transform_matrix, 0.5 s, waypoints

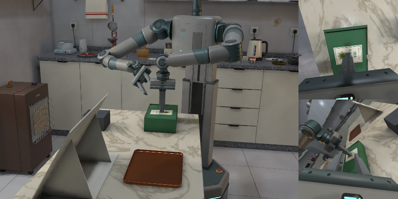R 537 -92 171, 67 68 -29, 20 -54 -82, 50. L 608 28 87, 0 0 -100, 38 -92 0, 0. Base. Camera 2043 682 595, -86 -44 -28, -46 89 2
right matrix: 0.715 0.200 0.670 0.537 -0.490 -0.540 0.684 -0.092 0.498 -0.817 -0.289 0.171; gripper: 0.050
left matrix: 0.923 0.384 -0.002 0.608 0.384 -0.923 -0.001 0.028 -0.002 0.000 -1.000 0.087; gripper: 0.000
base: 0.000 0.000 0.000

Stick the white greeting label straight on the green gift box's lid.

right matrix: 0.715 0.200 0.670 0.538 -0.489 -0.541 0.684 -0.093 0.499 -0.817 -0.289 0.171
left matrix: 0.923 0.385 -0.001 0.622 0.385 -0.923 -0.002 -0.007 -0.002 0.001 -1.000 0.086
